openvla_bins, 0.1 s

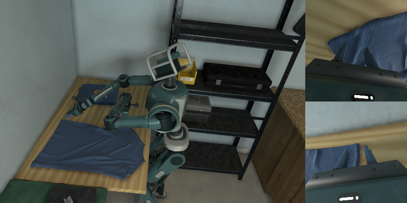R -634 102 1850, -84 47 27, -5 -57 82, 43. L -205 143 1837, -10 83 55, 3 55 -83, 50. Base. Camera 2025, 9 -83 -55

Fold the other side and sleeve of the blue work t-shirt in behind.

125 132 130 128 128 129 100 127 132 133 128 126 126 109 128 128 128
